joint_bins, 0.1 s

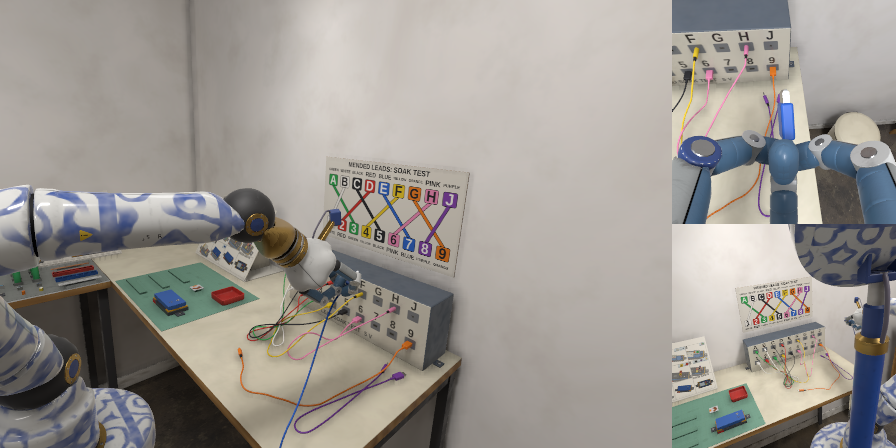R joints -54 -39 -72 107 -29 38 109, 474 -284 290, 76 -6 -64, -38 -84 -38, 3, tips 0 -5 134, 3 8 134, 12 -7 118. Torso joints 426. Base. Camera 30 -677 561, 70 67 -24, 70 -71 6

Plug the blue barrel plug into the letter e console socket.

129 127 129 130 128 126 128 0 128 128 128 128 128 128 128 128 128 128 128 128 128
